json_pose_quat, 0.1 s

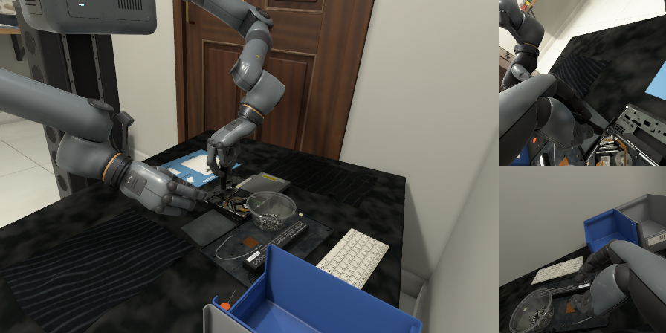R 515 -104 643, 30 81 -50, 94 -34 1, 8, tips 17 29 123, 25 64 125, 6 44 75, -13 40 67. L 449 55 617, 5 -4 -100, 36 93 -2, 8, tips 16 -34 123, 24 -57 124, 6 -59 124, -14 -43 56. Base. Camera 882 -468 960, -50 74 -44, 81 59 7
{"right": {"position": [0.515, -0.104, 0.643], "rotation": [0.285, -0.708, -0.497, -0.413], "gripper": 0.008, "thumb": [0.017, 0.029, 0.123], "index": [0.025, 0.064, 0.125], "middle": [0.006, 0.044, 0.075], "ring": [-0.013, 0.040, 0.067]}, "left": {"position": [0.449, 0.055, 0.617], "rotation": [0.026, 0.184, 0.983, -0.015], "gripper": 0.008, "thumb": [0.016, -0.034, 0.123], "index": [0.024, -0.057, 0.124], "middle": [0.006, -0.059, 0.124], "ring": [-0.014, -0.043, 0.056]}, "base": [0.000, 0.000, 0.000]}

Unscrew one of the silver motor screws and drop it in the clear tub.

{"right": {"position": [0.515, -0.104, 0.642], "index": [0.025, 0.063, 0.125], "middle": [0.006, 0.044, 0.074]}, "left": {"position": [0.448, 0.053, 0.616], "rotation": [0.032, -0.016, 0.999, -0.009], "gripper": 0.000, "thumb": [0.021, -0.069, 0.106], "index": [0.023, -0.039, 0.115], "middle": [0.006, -0.039, 0.112], "ring": [-0.013, -0.042, 0.057]}}
